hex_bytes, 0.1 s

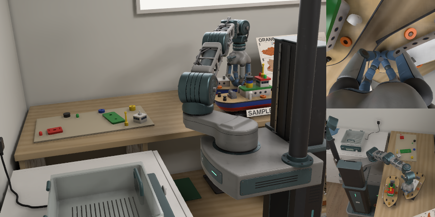R 340 463 1683, 0 100 0, -15 0 99, 7, tips 0 -13 158, 15 0 157, 0 14 158, -13 0 157. Base. Camera 557, -1 32 95, 100 4 0

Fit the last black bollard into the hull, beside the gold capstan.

800800800800800800F0B8007DD8088298008098008288077D8800808800800800
